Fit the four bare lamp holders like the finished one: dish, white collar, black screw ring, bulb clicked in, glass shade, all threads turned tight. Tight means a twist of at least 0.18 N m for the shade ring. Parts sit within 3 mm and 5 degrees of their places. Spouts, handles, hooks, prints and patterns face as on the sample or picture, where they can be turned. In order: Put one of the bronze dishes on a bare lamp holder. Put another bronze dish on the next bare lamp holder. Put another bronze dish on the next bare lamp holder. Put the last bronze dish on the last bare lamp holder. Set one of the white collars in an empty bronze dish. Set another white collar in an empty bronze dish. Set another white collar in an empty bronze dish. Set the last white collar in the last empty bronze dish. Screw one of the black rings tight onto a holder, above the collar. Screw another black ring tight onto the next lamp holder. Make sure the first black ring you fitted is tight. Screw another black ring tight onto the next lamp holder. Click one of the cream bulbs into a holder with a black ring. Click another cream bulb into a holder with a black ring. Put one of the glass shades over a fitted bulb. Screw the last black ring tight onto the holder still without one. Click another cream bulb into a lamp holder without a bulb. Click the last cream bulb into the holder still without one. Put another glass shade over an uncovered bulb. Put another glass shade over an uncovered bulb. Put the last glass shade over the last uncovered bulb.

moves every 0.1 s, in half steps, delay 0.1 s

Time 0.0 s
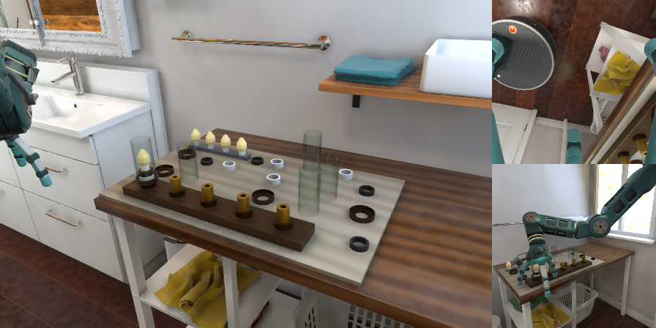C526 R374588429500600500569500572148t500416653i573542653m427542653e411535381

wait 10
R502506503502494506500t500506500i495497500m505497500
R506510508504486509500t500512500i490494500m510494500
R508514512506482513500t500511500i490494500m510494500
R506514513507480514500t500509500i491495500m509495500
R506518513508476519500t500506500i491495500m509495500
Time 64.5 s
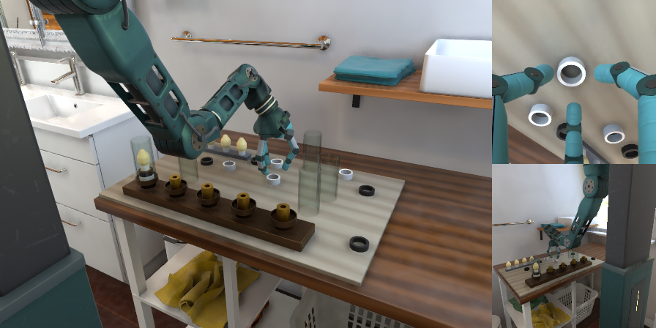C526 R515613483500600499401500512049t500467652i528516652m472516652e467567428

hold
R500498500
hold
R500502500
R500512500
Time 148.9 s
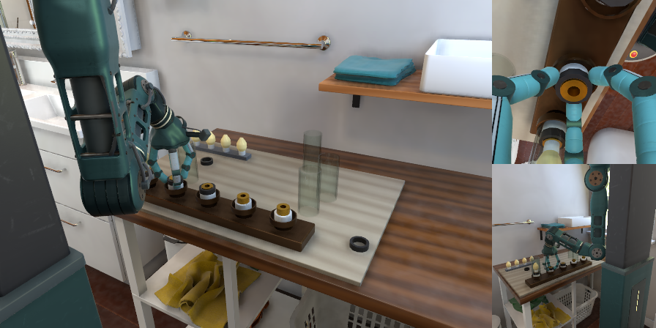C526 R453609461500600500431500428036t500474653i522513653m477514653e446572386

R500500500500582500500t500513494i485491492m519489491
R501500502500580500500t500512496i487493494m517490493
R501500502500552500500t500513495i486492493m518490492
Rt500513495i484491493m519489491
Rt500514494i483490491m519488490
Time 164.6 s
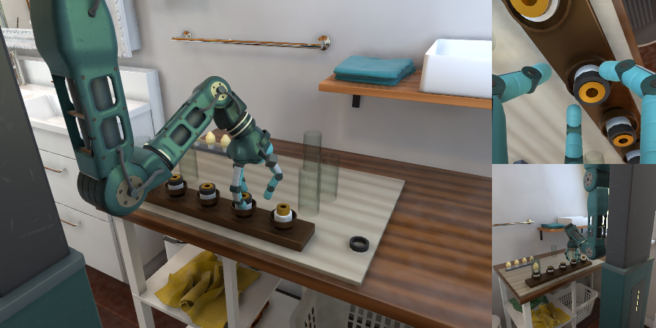C526 R500608438500600500400500502057t500465652i534519653m469518653e445572388

R485500507i498499499
R471502515i497498499
R469502529
R479502539i496498499
R500500546i495497499
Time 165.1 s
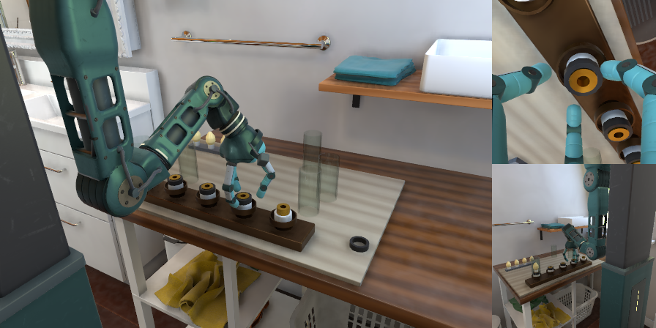C526 R496609441500600500400500502058t500465652i535520653m469518653e445572388

R517500545i494497499
R536500533i493496499
R547498522t500503500i495497499m503498500
R543490510i495497500
R526482500500496500500t500504499i497498499m506497498
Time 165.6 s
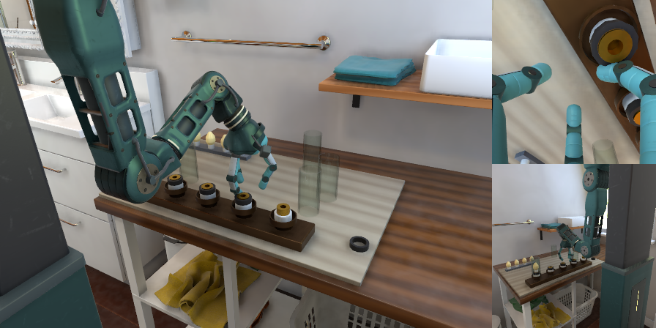C526 R499609451500600500400500503053t500465652i530517652m469518653e450572397

R505478486500482500500t500509498i490494497m512493496
R487476470500468500500t500499500i499500500m499500500
R474484450500460500500t500497501i502501501
R471496439502458499500
R476512443500460500500
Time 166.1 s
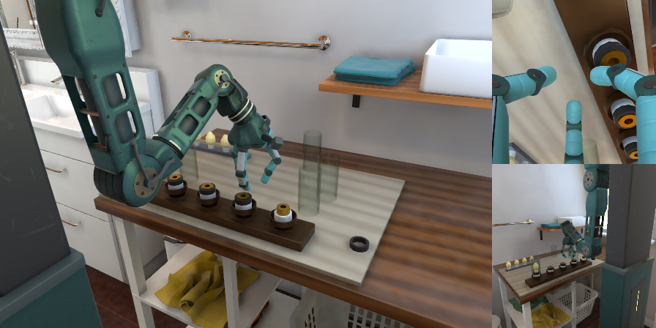C526 R500604445500600500401500483044t500469652i526515652m474515652e448572393

R483520458500462500500
R491524479500462500500
R498522494500466500500t500503500i498499500m502499500
R500514500500480500500t500505500i496498500m504498500
R500506500500492500500t500505500
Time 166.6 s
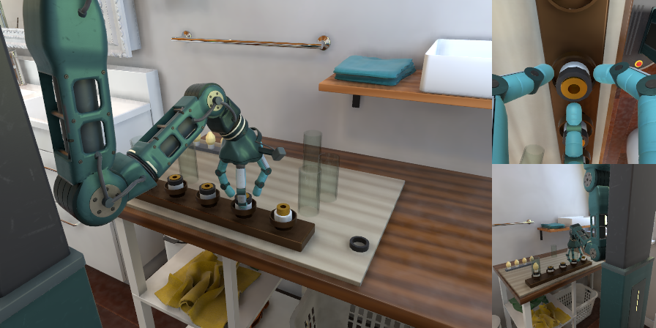C526 R496608436500600500413500450048t500468652i528516652m472516652e438571381

Rt500505500i496498500m504498500
Rt500505500i496498500m504498500
Rt500505500m504498500
R500500500500506500500t500499500i496498500m499500500
R500500500500532500500t500504499i497498499m504498499
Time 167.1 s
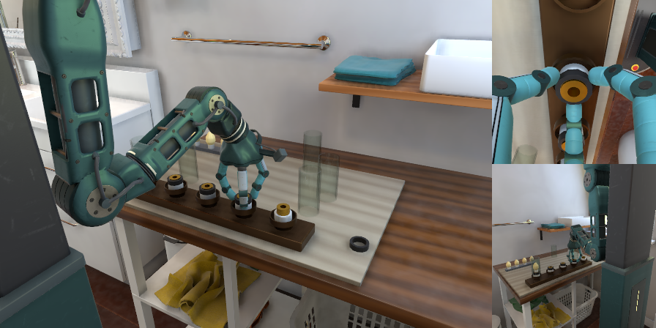C526 R496609436500600500415500447037t500474653i523513652m476514652e438571381

R500500500500558500500t500510496i490494495m511493495
R498500501500572500500t500513495i487493494m515491494
R498500501500574500500t500514494i485492493m516491492
R498500501500576500500t500515494i484491492m518490492
R498500501500576500500t500516493i482490491m520488490
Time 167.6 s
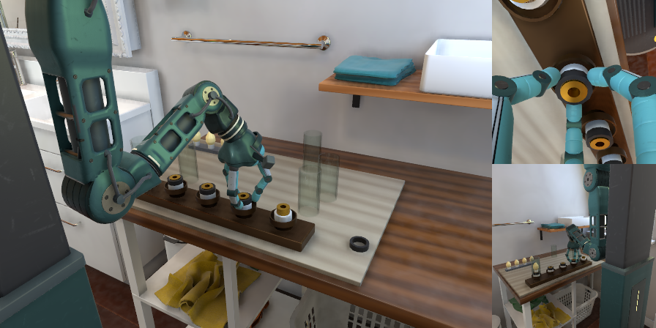C526 R496609436500600500400500493034t500475652i522512652m477513652e441572384

R500500500500576500500m519489491
R500498500500572500500
R500498500498546501500
R500498500498520501500
hold
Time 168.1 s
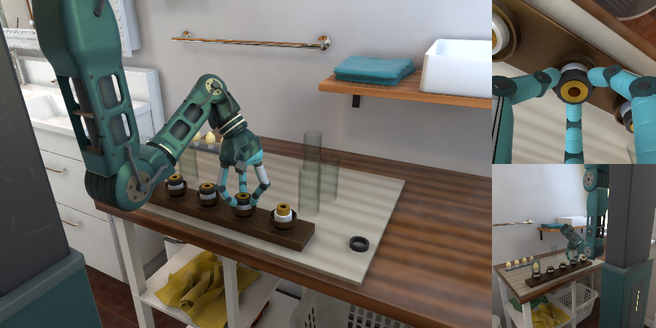C526 R496609436500600500413500549033t500476652i522512652m478513652e447572392

hold
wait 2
Rt500508497i491494496m509495496
Rt500499500i499500500m501500500
Ri501500500m499500500
Rt500499500i501501500m499501500
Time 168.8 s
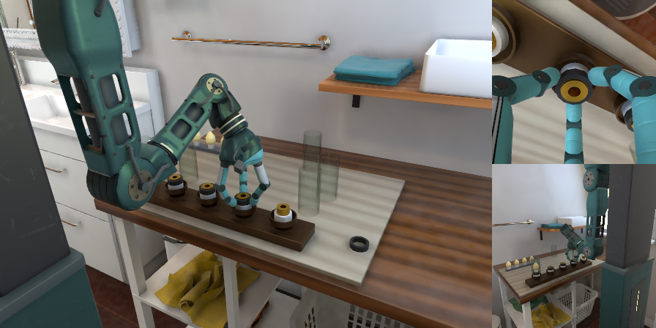C526 R496609436500600500414500550036t500474653i523513652m477513652e447572392

Rt500499500i502501500m499501500
Rt500498500i502501500m498501500
Rt500496500i503502500m497502500
Ri502501500m498501500
hold
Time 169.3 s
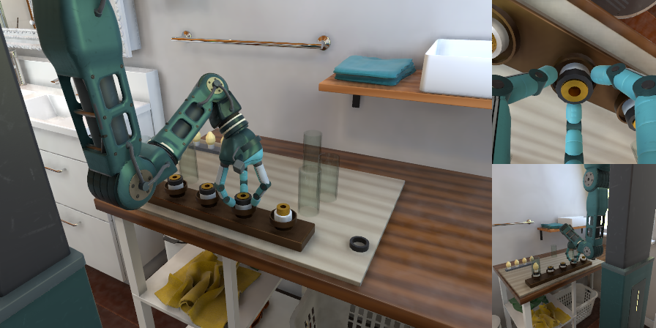C526 R496609436500600500414500552043t500470653i526515652m474515652e447572392

hold
Ri501500500
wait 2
R500488500
R500474503500498500500
R498472514500492500500
R498476524500486500500
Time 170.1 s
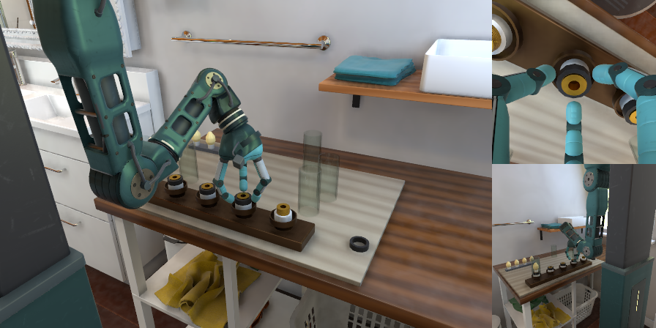C526 R496606436500600500414500551045t500469653i527516653m473515653e448572393

R497482532500482500500
R496486541500478500500t500501500i499499500m501499500
R496488551500472500500
R494488558500468500500
R496490564501466502500
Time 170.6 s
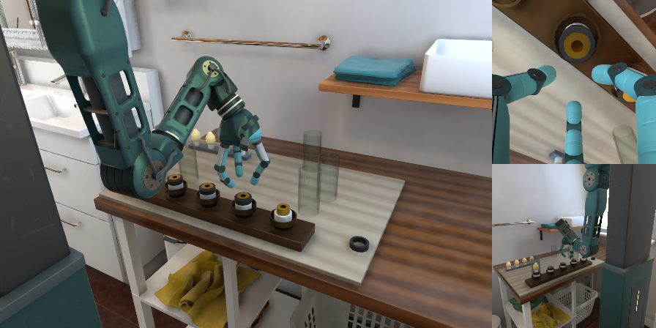C526 R495601447500600500405500532044t500470653i526515652m474515652e451572399

R496492566501464502500
R497494568502462499500
R499496567502464499500
R499496567500464500500
R499498567500464500500
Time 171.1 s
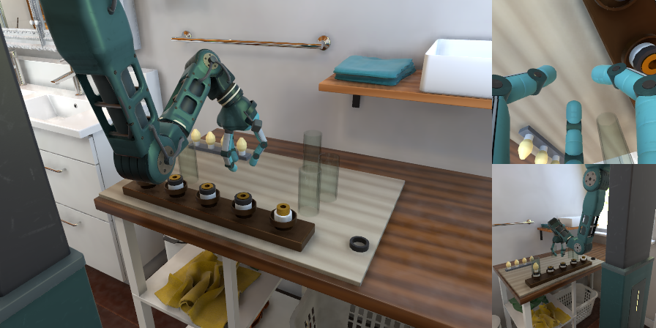C526 R494600465500600500400500499043t500470653i526515652m474515652e453570408

R501500567503464500500
R501500567503464500500
R501500570500462500500
R499500571500462500500
R499500574503464500500
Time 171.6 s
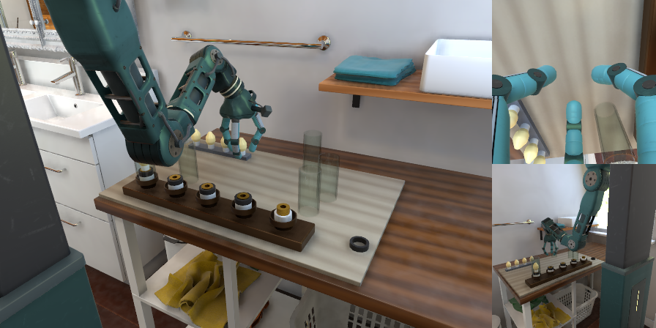C526 R494600484500600499406500465043t500470653i526515652m474515652e456566419

R500500576503464500500
R500498576502464499500
R499498574502464499500
R498500575501464502500
R498502575501464502500
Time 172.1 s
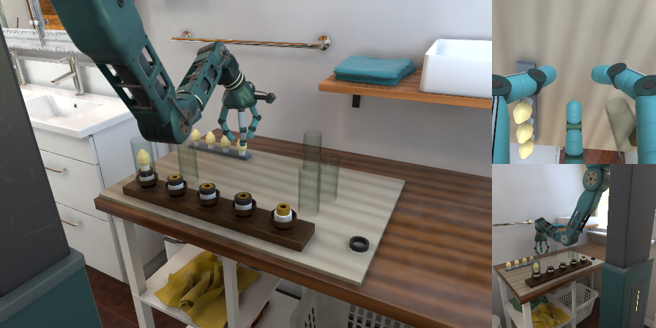C526 R494599504500600500423500436043t500470653i526515652m474515652e460560431

R498502575502464499500
R497506571502464499500
R498510562503468500500
R499514551503474500500
R500518533502482499500
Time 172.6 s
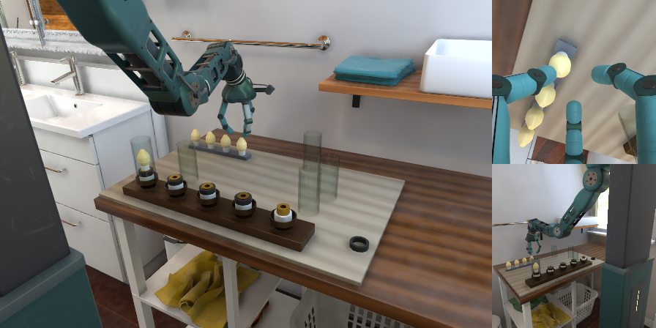C526 R493601522500600500447500415043t500470653i526515652m474515652e463550444

R500520520500490500500
R499514508
hold
hold
hold
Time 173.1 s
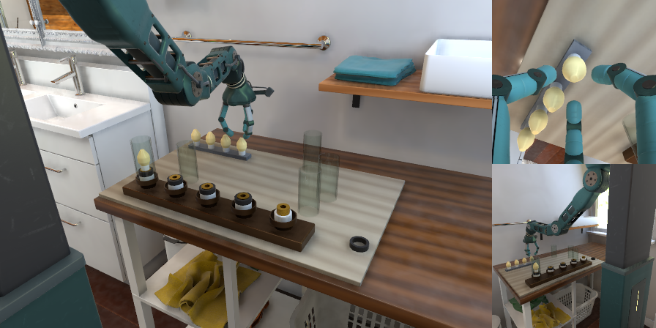C526 R493605526500600500453500412043t500470653i526515652m474515652e464546448

R502516499
R502532499t500503500i498499500m502499500
R500540497t500502499i497498499m503498499
R502538499t500506498i492496497m508496497
R502530499t500504500i496498500m503498500
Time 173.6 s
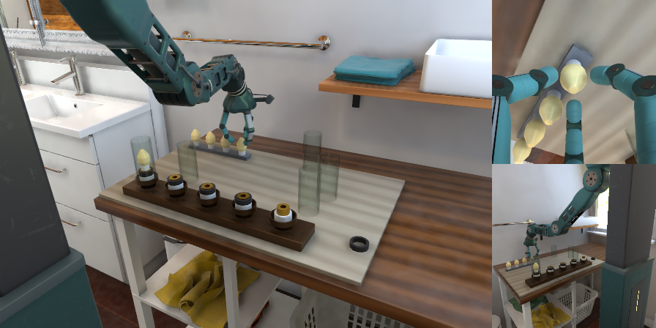C526 R493610526500600500452500412040t500472652i525514652m476514652e465546448

R500516500m502499501
Rt500502501i499499502m501499502
Rt500504501i497498501m503498501
R500500500t500505500i496498500m504498500
Rt500501500i495497500m501499500
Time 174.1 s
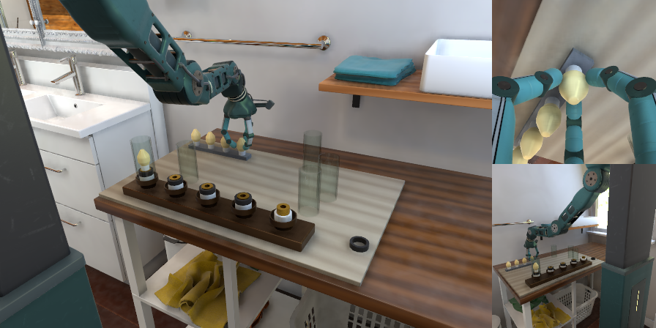C526 R493614526500600500452500412029t500477653i519511653m480511653e465546448

Rt500504498i494497497m506497497
R500498500t500509496i489493494m512493494
R500494500t500512495i486492492m516491492
R500486500t500510496i489494494m512493494
R499478498
R498474494
R496472485500502500500
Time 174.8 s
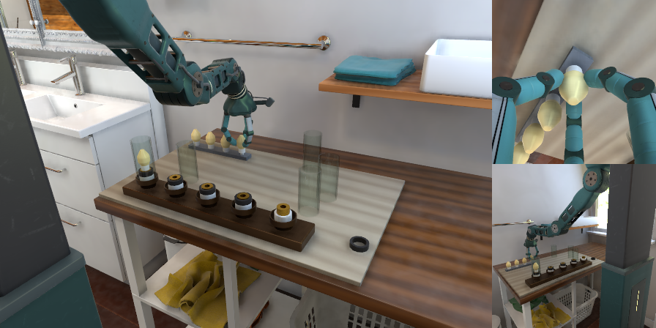C526 R493612526500600500452500412026t500479652i518510652m481511652e465546448

R494476476500506500500
R494480469500508500500
R489486460500510500500i488493495m513492494
R488486451500514500500t500510495i488493494
R485484438500518500500t500511495i487492493m514492493
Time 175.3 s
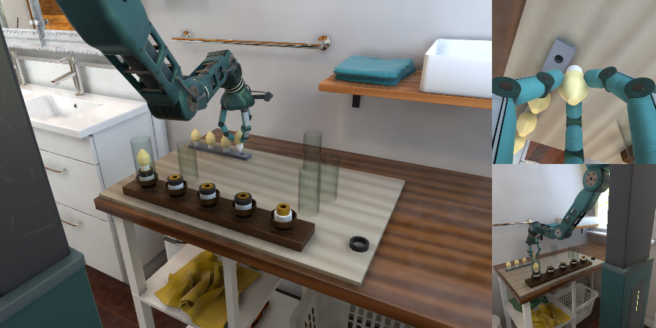C526 R492606520500600500449500414026t500479652i518510652m481511652e462553441

R482482425500520500500t500512494i485491492m515491492
R478480413498522501500t500513494i484491491m517490491
R477476404498524501500
R475474403497526500500i484491492
R475474403497526500500
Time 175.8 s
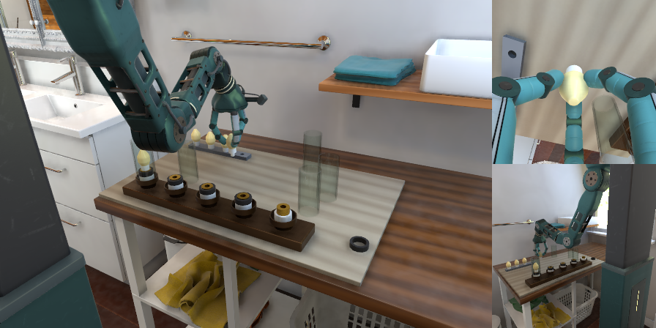C526 R487600498500600501432501426025t500479652i518510652m482511652e456564425

R475474403498526501500
R475476403498528501500
R477478402498528501500
R477480402498528501500
R475484403497526500500
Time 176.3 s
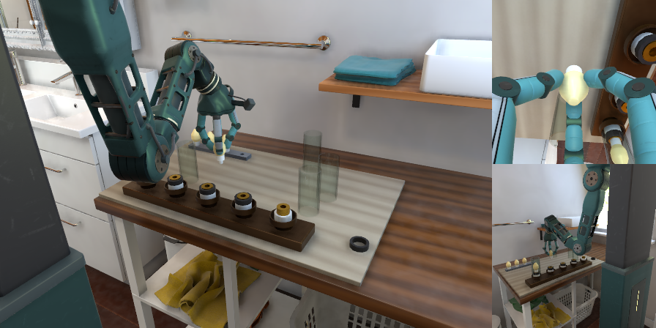C526 R480594472500600502416501445025t500479652i518510652m482511652e450570407

R476490407497526500500
R480498422498522501500
R486508443498518501500
R493518468
R497522490
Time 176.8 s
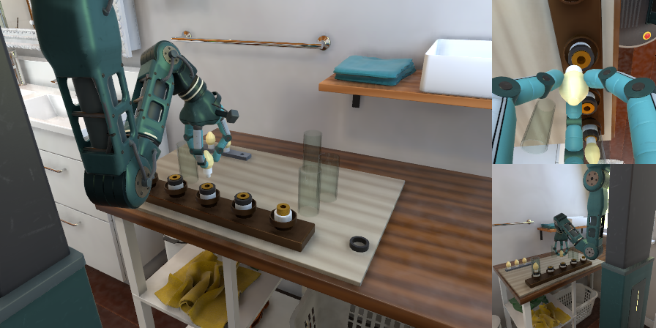C526 R475591451500600502407501463025t500479652i518510652m482511652e446572391

R499516498
hold
hold
hold
R501502502
R500504503
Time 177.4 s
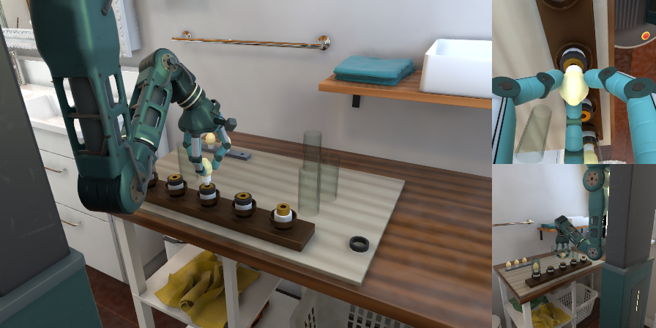C526 R474595448500600501406500466025t500479652i518510652m482511652e445572387

R500506503
R500506500
R500508500
R500510500
R500508500
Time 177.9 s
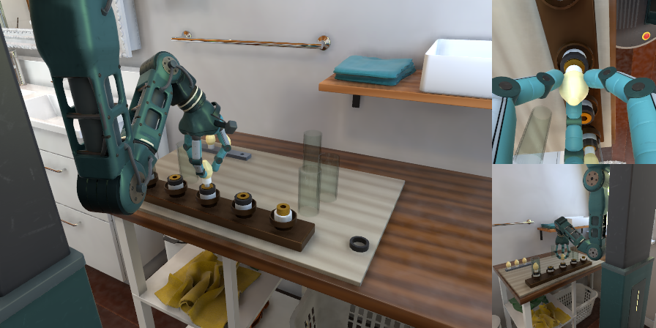C526 R474597449500600501406500466025t500479652i518510652m482511652e445572387

hold
hold
hold
R500506500t500519491i476487486m525485485
R500512500t500525486i470483479m531481478
R500516500i469483478m531481477
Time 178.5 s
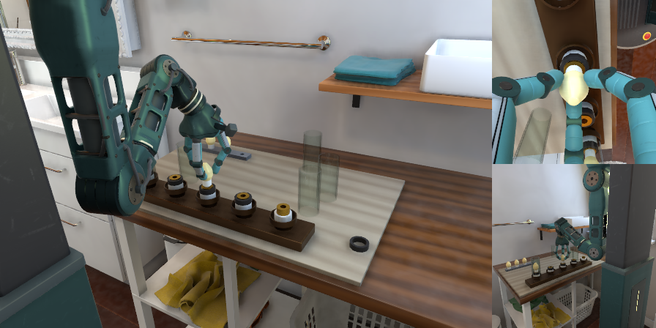C526 R474598449500600501406500466025t500479652i517510652m482510652e445572386

R500516500t500525486m531481477
R500520500m531481478
R500524500
hold
hold
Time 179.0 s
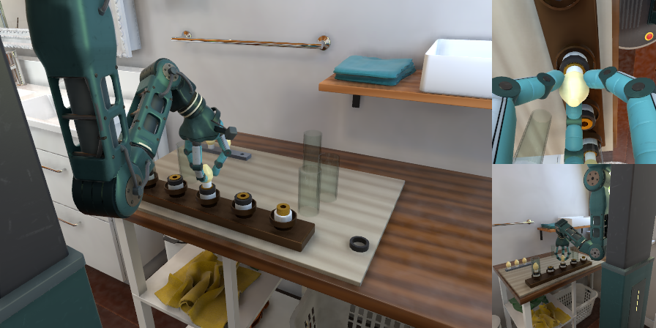C526 R474599449501600502406501466024t500480651i517510651m482510651e445572385

R500514500
R500506500
R500502500
R500496500
hold
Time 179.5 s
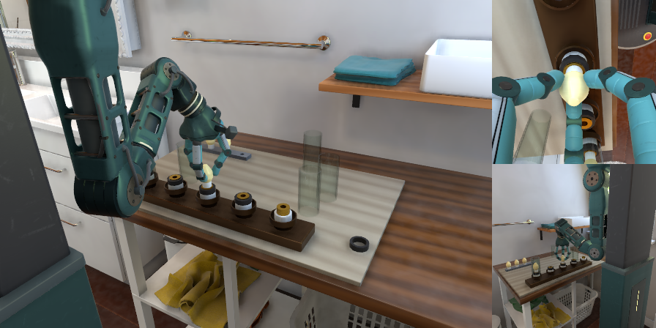C526 R474599449500600501406501466024t500480651i517510651m482510652e445572385

hold
R500498500t500519491i476486485m525486485
Rt500507497i491495496m509495496
Rt500499500i501500500m499500500
R500496500t500499500
R500482500t500499500i501501500m499501500
R501464502t500498499i501501499m499501499
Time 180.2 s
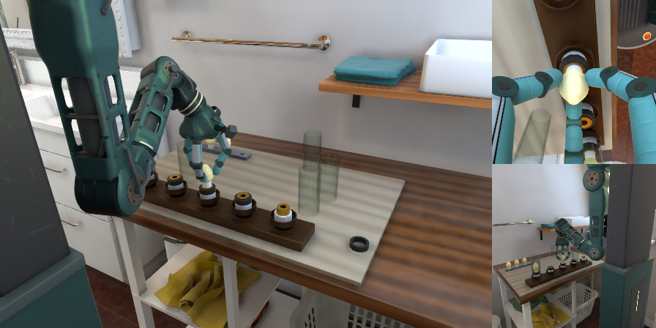C526 R474598449500600501406500466029t500477652i519511652m480512653e445572385

R500446510498496501500t500494500i505503500m495503500
R500438520498492501500i506503500
R501450544499482498500t500495501
R503474569499472498500m498501500
R505496588498468501500
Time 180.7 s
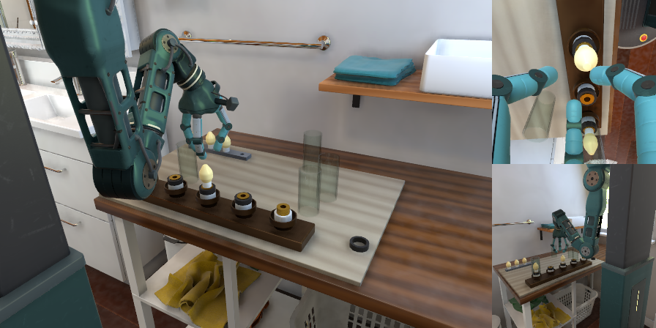C526 R475586454500600500409501459040t500472652i524514652m476514652e447572398

R507510598501468502500m499501500
R508518602500470500500
R508520602502472499500
R508522602503472500500
R508524602503474500500
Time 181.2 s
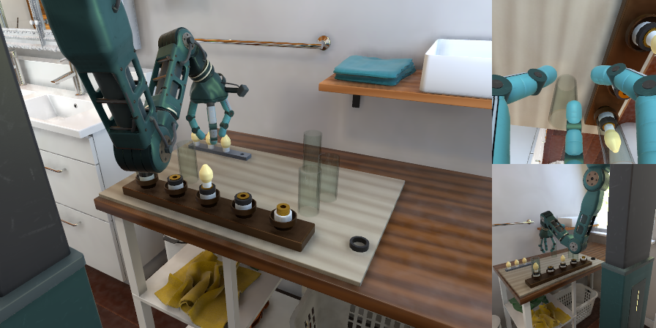C526 R477589482501600499425500433042t500471652i525515652m474515652e451568415

R510526604503474500500
R508526605503474500500
R510524604503474500500
R508524602502474499500
R508526602502474499500
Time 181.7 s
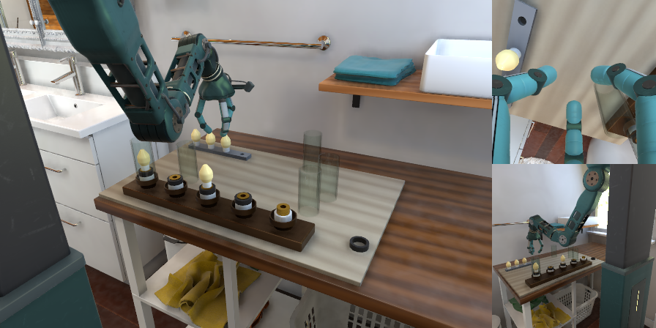C526 R479594507500600499442499419042t500471652i525515652m474515652e455560432

R506526599503476500500
R505528585503480500500
R504530568503484500500
R503530543503488500500
R503526523
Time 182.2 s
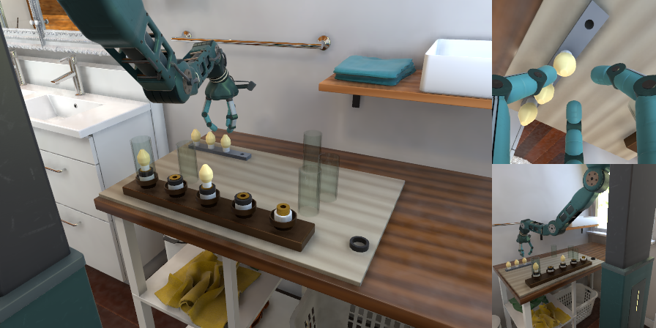C526 R480602532500600499461499408042t500471652i525515652m474515652e459545450

hold
hold
hold
R500502500
R500504500
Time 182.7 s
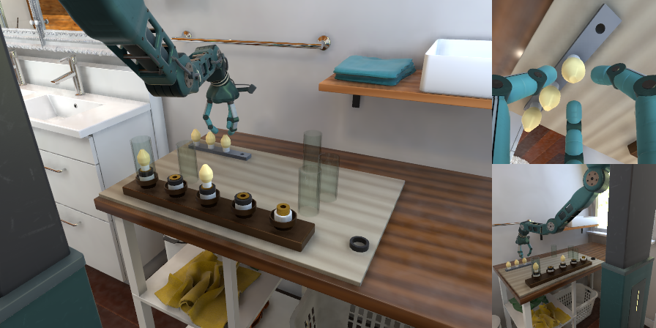C526 R481604533500600500462500408042t500471652i525515652m474515652e460543453

R499518498
R497532500t500503500i499499501m502499500
R497542500t500502499i498499499m503499499
R498540501t500506498i493496498m507496497
R500530500t500504500i497498500m503498500
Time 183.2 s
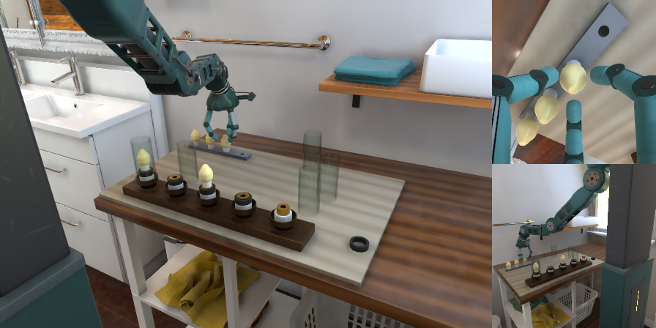C526 R480610533500600500462500408039t500472652i524514652m475514652e460542453

R501516502i498499501m502499501
Rt500502501i498499501m501499501
Rt500504501i497498501m503498501
Rt500504500i496498500m504498500
Rt500500499i499500500m501499500
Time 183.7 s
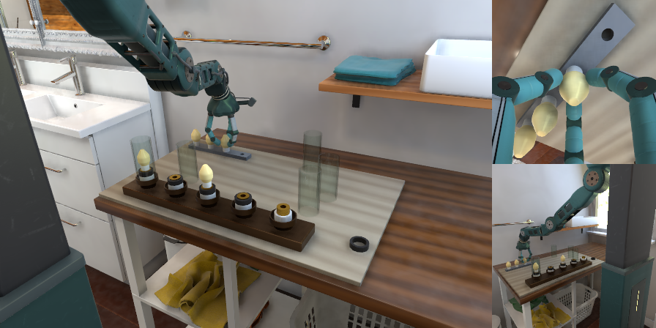C526 R480615534500600500462500408029t500478653i520511653m480512653e460540455

Rt500505498i493496497m506497497
R500498500t500510496i487493494m512493494
R500494500t500514494i483490491m516491491
R500486500
R499478498
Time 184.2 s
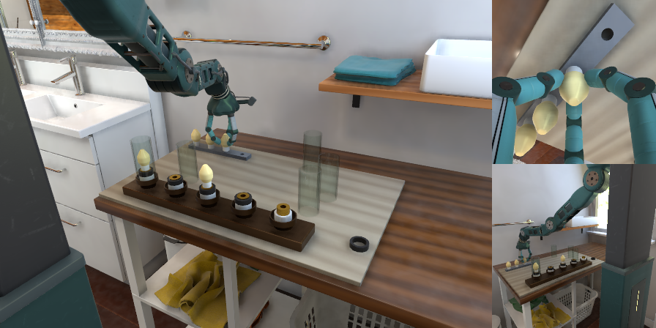C526 R480614534500600500462500408026t500479652i518511652m482511652e460541454

R498470494m515492493
R497468487
R496472478500502500500
R494476469500504500500
R492478461498506501500
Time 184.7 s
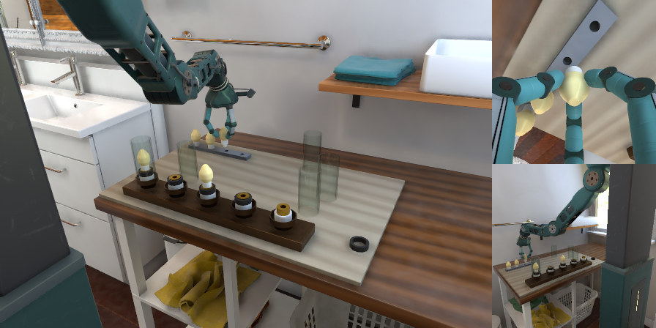C526 R480606530500600501461501408025t500479652i518511652m482511652e459546450

R491476449498508501500
R490472435500510500500
R487470421500510500500
R487466414497512500500
R487462409497514500500
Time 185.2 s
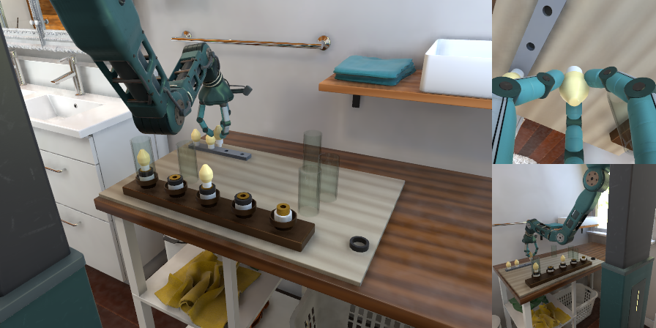C526 R477599513500600501453501412025t500479652i518511652m482511652e456558436

R485462405498514501500
R482466405498514501500
R474474404498514501500
R465482406497514500500
R453492410497512500500
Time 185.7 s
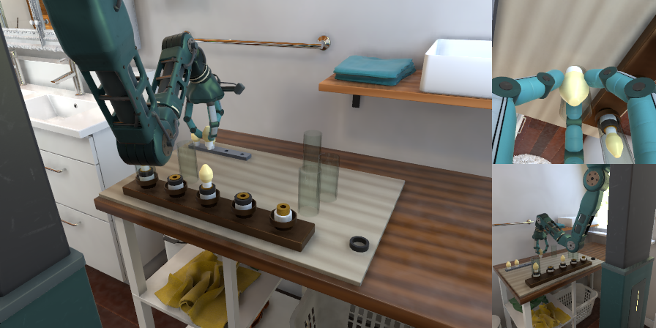C526 R471591488500600501442501418025t500479652i518511652m482511652e451567419

R445498416497508500500
R440502420
R440504425
R449510438500498500500
R462516454
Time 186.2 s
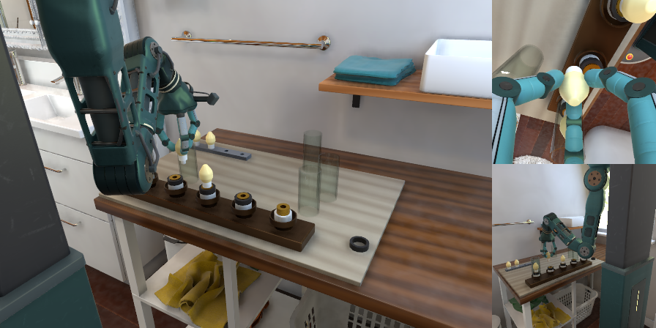C526 R457590466501600500438501421025t500479652i518511652m482511652e446571401

R478522474498498501500
R491524492
R498516501
R500506503
hold
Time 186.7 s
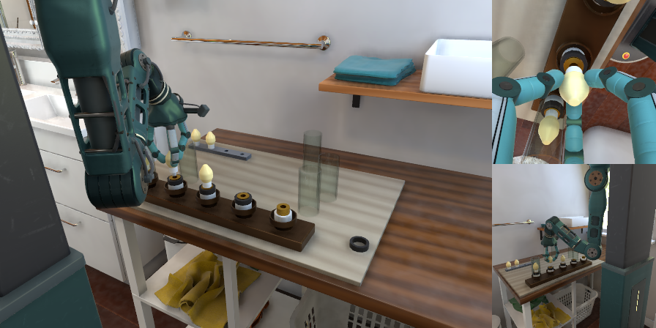C526 R453595461500600500439500421025t500479652i518511652m482511652e445572391

hold
R502502499
R503504500
R503504500
R502506499
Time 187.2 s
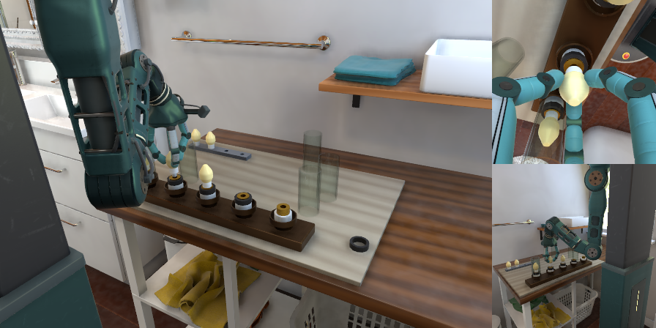C526 R453596461500600500439500421025t500479652i518511652m482511652e446572391

R500508500
R500510500
R499508498
hold
R500500500
